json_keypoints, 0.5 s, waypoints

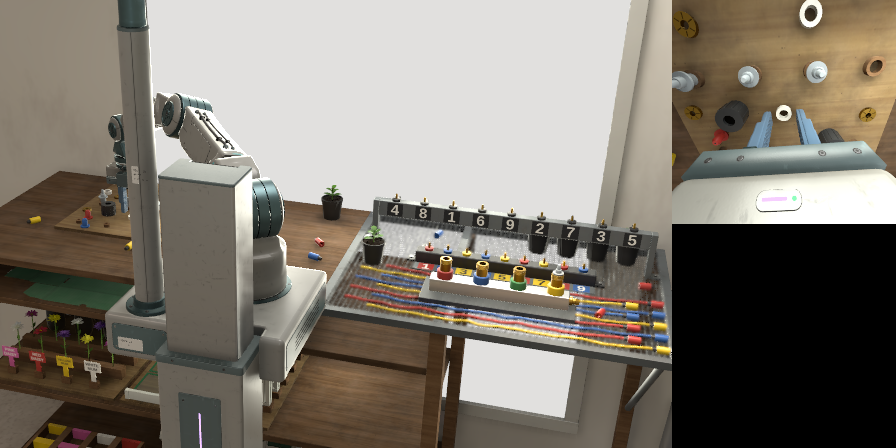R 550 506 37, 0 -1 -100, 2 -100 1, 34. Base. Camera -1423 -541 962, 89 22 -40, 25 -97 3
{"arm": {"points": [549.4, 507.5, 157.1, 549.5, 533.5, 36.8, 550.4, 479.1, 37.4]}, "base": [0.0, 0.0, 0.000]}

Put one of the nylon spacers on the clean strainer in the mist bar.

{"arm": {"points": [549.0, 507.3, 141.7, 549.2, 533.4, 21.4, 550.1, 479.0, 21.9]}, "base": [0.1, 0.0, 0.000]}
